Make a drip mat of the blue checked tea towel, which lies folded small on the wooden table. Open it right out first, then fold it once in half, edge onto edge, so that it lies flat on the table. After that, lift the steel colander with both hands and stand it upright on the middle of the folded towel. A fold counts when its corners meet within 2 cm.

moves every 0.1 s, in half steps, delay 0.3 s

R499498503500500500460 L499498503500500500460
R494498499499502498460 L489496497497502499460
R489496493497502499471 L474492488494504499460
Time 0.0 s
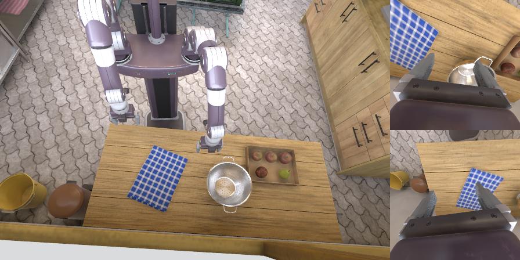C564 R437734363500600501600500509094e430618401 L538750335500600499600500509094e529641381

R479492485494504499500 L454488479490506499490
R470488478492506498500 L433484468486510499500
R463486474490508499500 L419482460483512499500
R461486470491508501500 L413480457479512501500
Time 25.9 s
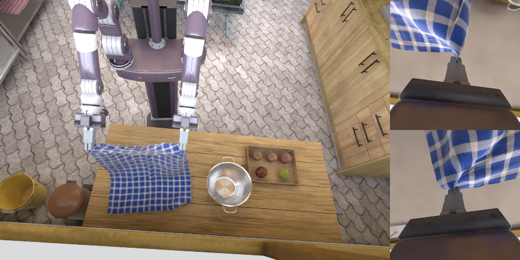C564 R416699316496554416600500496002e421618413 L505698318493554416600500491002e513617414

R497586568534502498500 L500586568536502497500
R496586570534502498500 L499586571536502497500
R497582572532502499500 L499582571533502496500
R497580572532500499500 L499578571531500497500
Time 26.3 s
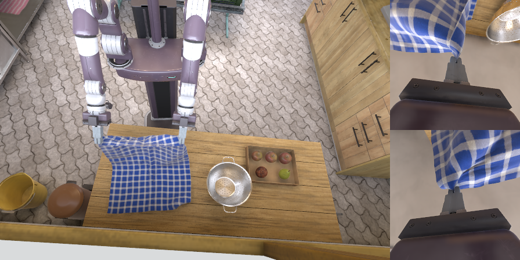C564 R416719331496575434600500495002e420619410 L504718333493575434599501490002e512619411

R498578569532500499500 L499576571531500497500
R498576569529502498500 L499576571530502496500
R498574569527502498500 L498574569528502497500
R498572569527502498500 L499572571527502498500
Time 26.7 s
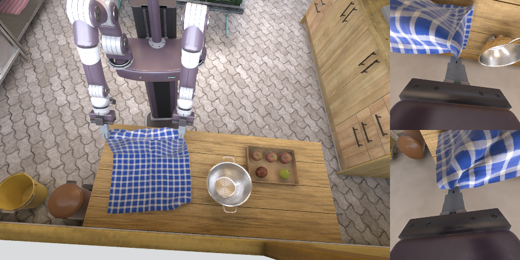C564 R415736345497588452600500494002e420622406 L504734346494587452599501490002e511622407

R499572571528502499500 L499572571526502496500
R499572571528502499500 L499570571526502496500
R498570569525502499500 L501570570526502496500
R496568570524502497500 L501568570526502496500
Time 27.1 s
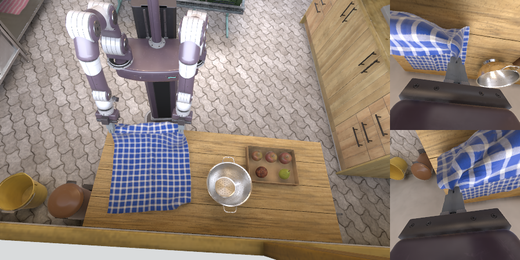C564 R415755362498597474600500492002e418632395 L503753363496596474599501488002e508631398

R496570570524502497500 L500568573526502496500
R498568569525500499500 L501568570523500495500
R499568571525500499500 L502568572525500494500
R501568570524502497500 L501566570525502494500
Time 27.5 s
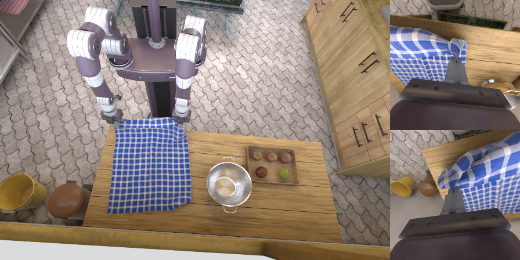C564 R414769375499600491600500491002e416640389 L503767377498600491599500487002e505639392

R501566567523502495500e493540485 L500564566522502494500e474572462
R501562563518502496500e482572474 L501562563518502496500e475572466
R500558557514502496500 L501558558514502496500
R500552549511502498500 L500552549510504496500
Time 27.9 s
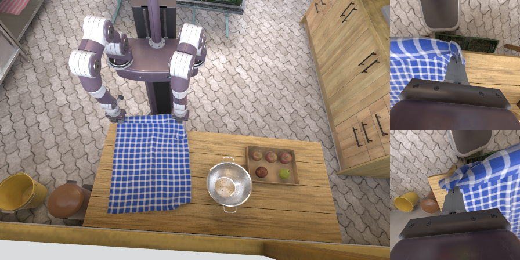C564 R414784391502599511600500490002e413655381 L503783392503599510599499486002e501654385

R500548545507504500500 L501548544507504496500
R502546541504504500500 L502544541505502497500
R501540537503502498500 L503540538503502498500
R501536532503502498500 L502538534502502499500
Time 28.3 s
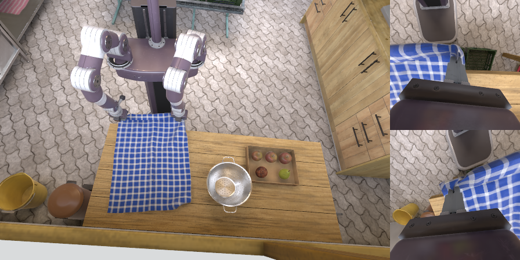C564 R414799403505598522599498488002e408674377 L502797405507598521598497483002e494673380

R499524522 L500524523502502499500
L501508509
R502500503
hold
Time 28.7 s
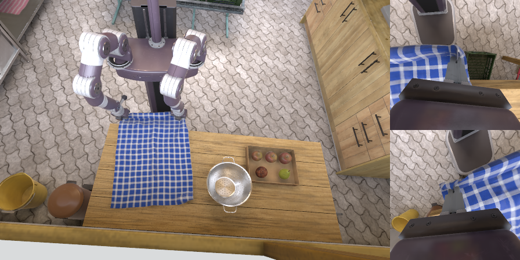C564 R414807410506597524599497486002e405684378 L502805412509597523598496482002e490683381

L501500502
R501498502500502500500
hold
hold
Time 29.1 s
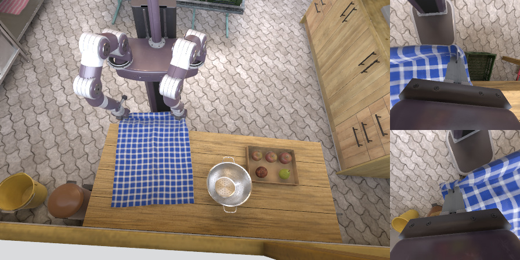C564 R414807410506597524599497486002e406684377 L502806412509597523598496482002e491683381

R501498502500500500540 L501498502500500500540
R501498502500500500540 L501498502500500500540
R501498502500500500524 L501498502500500500531
hold
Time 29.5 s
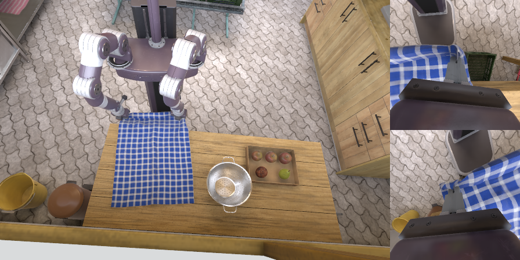C564 R414807410507597524599497485019e405684378 L502806412509597523598496482013e491683381

hold
hold
R502490499499500503500 L501492497498502501500
R502476492 L501478490499504503500
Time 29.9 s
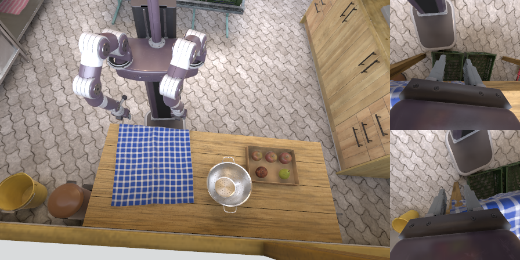C564 R414807410507597524599497485043e405684378 L502805412509597523598496482044e491683381

R503458482501502502500 L503458482502504503500
R503438470501504502500 L504438472502506503500
R504426460499504503500 L505426462499506503500
R504420453496502505500 L504422453496504505500
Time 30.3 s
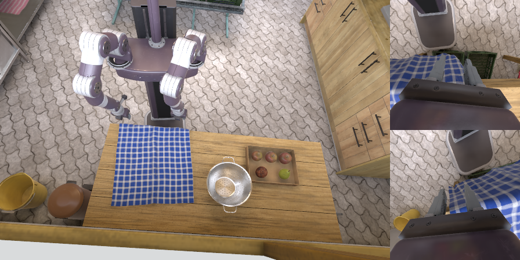C564 R414803409506597524599498485043e406682377 L502802410508597523598497480044e491680381

R506420445492500502500 L504424446493502504500
R504424434488498503500 L505426436489498505500
R503428428485496502500e521424534 L505428431486496504500
R502432426483496503500e519432538 L504432427484494505500
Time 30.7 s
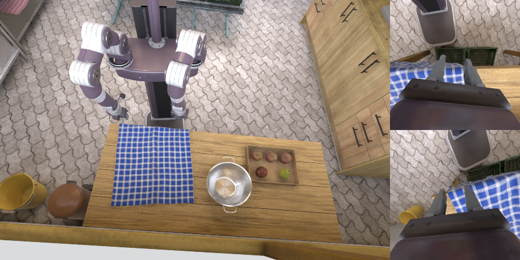C564 R415787399504598522599500483043e411664378 L503786400505598521597500476044e497663381

R503432425483496503500 L503432425483492503500
R505432424482494502500 L506434426482492502500
R503432425482494502500 L506434426482492502500
R503432425482496502500 L506432426480494503500
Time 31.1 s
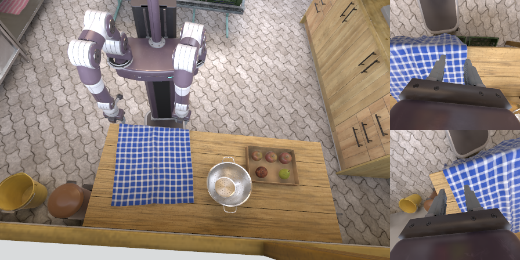C564 R415772383501599510599501486043e415647385 L504770384501599510598501480044e504646386

R504432427482496502500 L507434428480494503500
R504432427481496500500 L508434425482492502500
R504434427481494500500 L507434428483492503500
R504440434484496501500 L505440436485494502500
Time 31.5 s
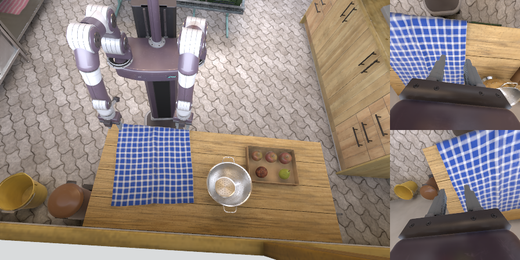C564 R416755364499600495600500490043e419633392 L506754365499600494599500486044e509631394

R502450447487496501500 L505450447487496501500
R501464464489498502500 L503464463489496502500
R502478480 L502478480
R502490492 L503490493497500499500
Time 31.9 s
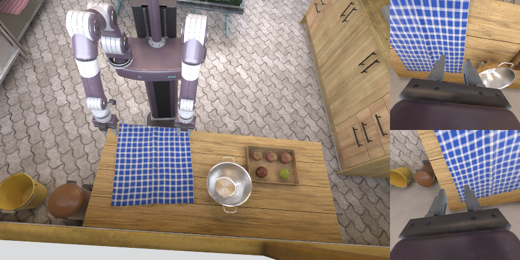C564 R417742349499599483600500494043e420627397 L508741351498598483600500491044e511626398

hold
hold
R499498503 L499500503
hold
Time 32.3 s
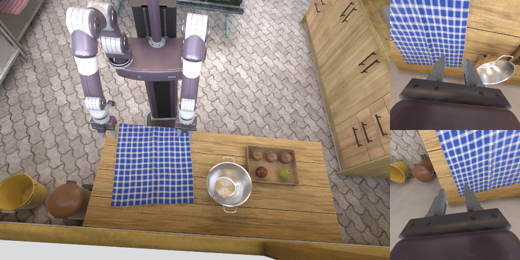C564 R417740346499598481600500494043e420626397 L508738348498598480600500492044e512625399

hold
R501500502 L501500502
R501508502e500510500 L501508502e500512500
R501522502e500524500 L499522503e500524500
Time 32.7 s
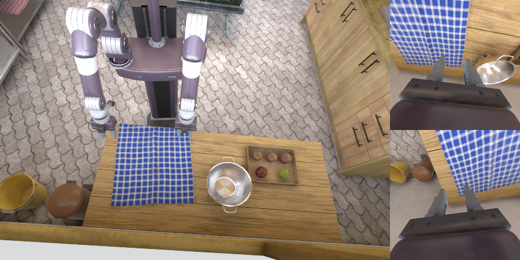C564 R417740346499598481600500494043e420626397 L508738348498598480600500492044e512625399

R499536503e500536500 L499534503e499536498
R501544502e500544496 L501544502e500544496
R501548502e500546496 L501548502e500548496
R500544504e499544498 L501546502e501546497
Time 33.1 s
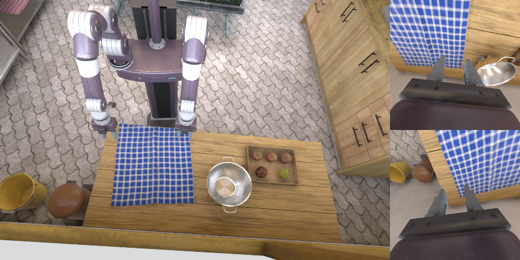C564 R417745346499598481600500494043e420631397 L508743348498598480600500492044e512630399

R500542504e500542500 L499542503e499544498
R501540502e500542500 L500540504e500542500
R501540502e500542500 L501540502e500542500
R501540502e500542500 L501540502e500542500
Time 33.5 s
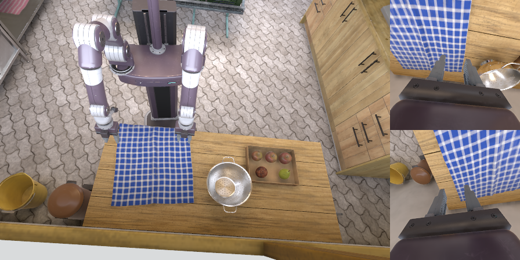C564 R417756346499598481600500494043e420641396 L508754348498598480600500492044e512640398

R501538502e500540500 L501538502e500542500
R499540503e500542500 L501540502e500542500
R499540503e500542500 L499540503e500542500
R501532502e500538504 L499532503e499538503
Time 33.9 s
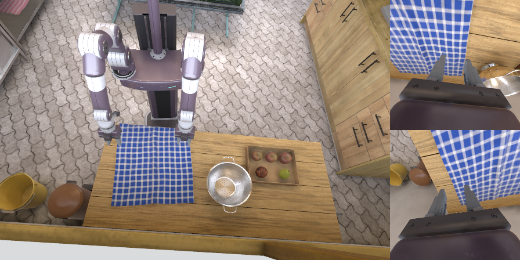C564 R417765346499598481600500494043e420651396 L508764348498598480600500492044e512649398

R501520502e500526507 L501520502e501528506
hold
hold
hold
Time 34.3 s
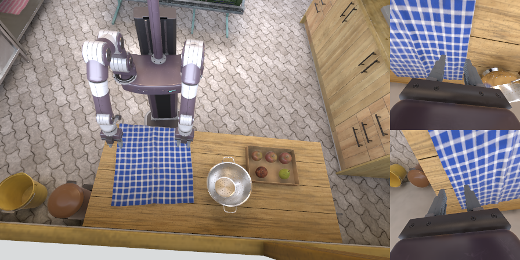C564 R417772346499598481600500494043e420659397 L508771348498598480600500492044e512657399

hold
hold
R502504485496498500500 L502504485496498500500
R503508463491498501500 L506508464491498501500
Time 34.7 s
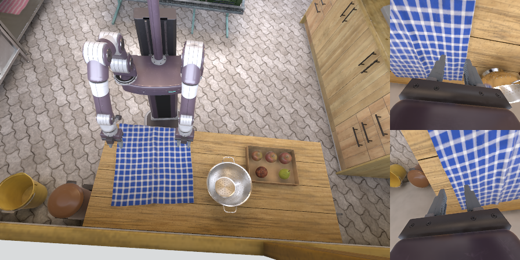C564 R417772346499598481600500494043e420659397 L508771348498598480600500492044e512658399

R504514441487498501500 L508516441488498500500
R506518421484498501500 L510520421484496501500
R507522409481498500500 L512522408479496501500
R506522403477496500500 L513522403479496501500
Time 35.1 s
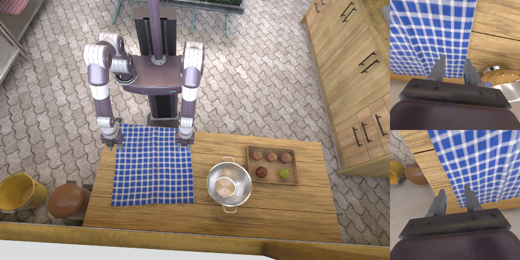C564 R417774338499597475600500495043e420662393 L509773340498597475600500493044e512661395

R505522401477496500500 L514524400478496502500
R506522403478498502500 L514522400477496500500
R507524401478498502500 L512524401477496500500
R507526401477498500500 L511528404478496502500
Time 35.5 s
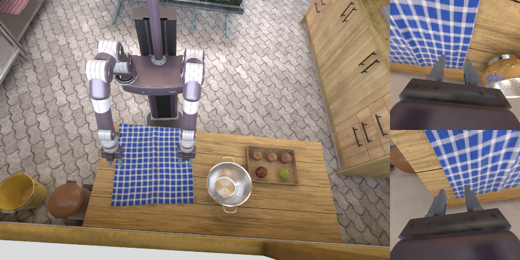C564 R418779319499593463600500497043e420670385 L511778321499593463600500496044e513669388

R506534407479498501500 L511534407480496503500
R506542411482498502500 L508542410482498502500
R504546422484498501500 L506546421486498499500
R504546434487498498500 L504546434487498498500
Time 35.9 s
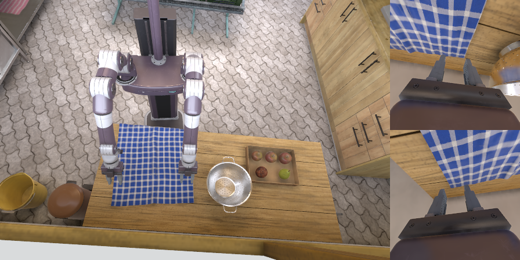C564 R420786297499586449600500498043e421683375 L514784299499586449600500499044e515683379

R503536451490498499500 L503536451490500499500
R500522469 L502522468493500500500
R502508487496500500500 L502508487
R502500499
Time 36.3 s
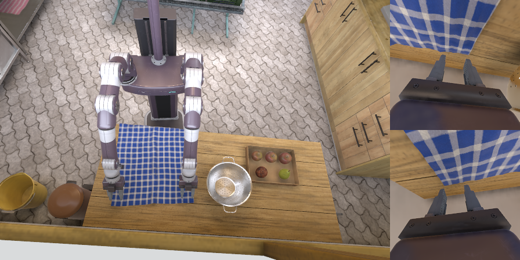C564 R421797279500581441600500500043e422705366 L515796281500581442600500500044e515707371

L501496502
hold
R498500501 L501500502
R498508501 L501508502
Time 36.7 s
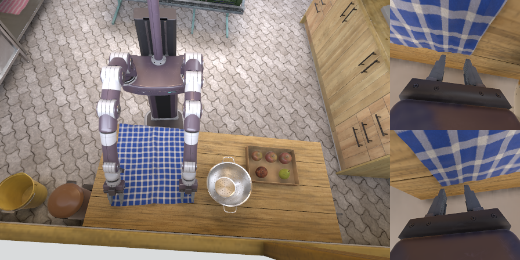C564 R421799277500580440600500500043e422708366 L516797279500580440600500500044e515711371

R497516499500502500500 L503518501
R497520499 L506520501
R498520501500502500500 L504516500498500501500
R498508501 L504510502
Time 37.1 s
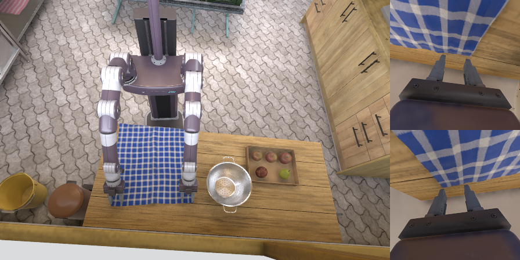C564 R421801276500580440600500499043e422710365 L516799278500580440600500500044e515713370

hold
hold
hold
R501498502 L499498503
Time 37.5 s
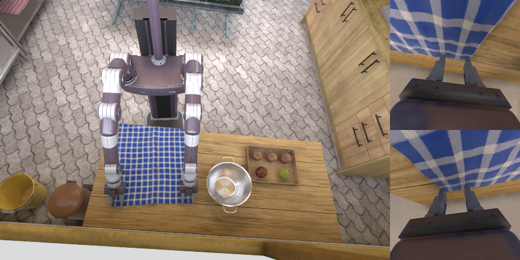C564 R420804276499580440600500499043e421713365 L517802278500580440600500500044e516716370

hold
L498498501
hold
L498496504
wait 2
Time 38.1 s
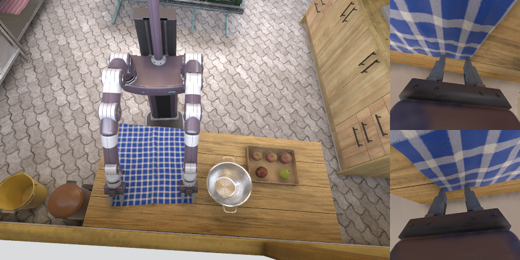C564 R420804276499580440600500499043e422713365 L517802278500580440600500500044e516717370

hold
R501500502 L501500502
R501502502 L501504502
R499506503 L502506503
R499508503 L500506504
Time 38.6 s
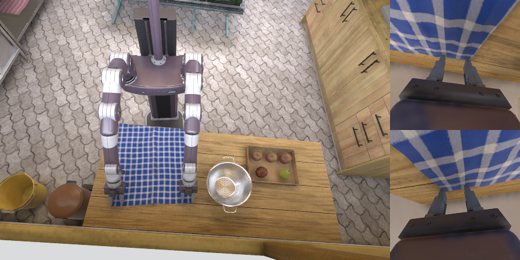C564 R420804276499580440600500499043e422713365 L516802278500580440600500500044e516716370

R500506504 L499506503
R500498504 L501494502
hold
R501498502
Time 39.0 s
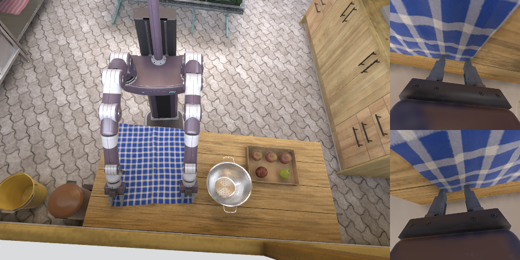C564 R420805276499580439600500499043e422714365 L516804278500580440600500500044e516718370

L499498503
hold
hold
L499498503
